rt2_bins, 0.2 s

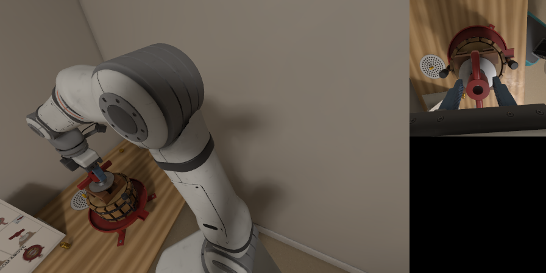R 438 305 307, 0 0 -100, -81 -59 0, 52. Base. Camera -3 112 765, 65 -34 -68, -46 -89 0

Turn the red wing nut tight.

0 128 128 139 128 128 128 144 128 128 128
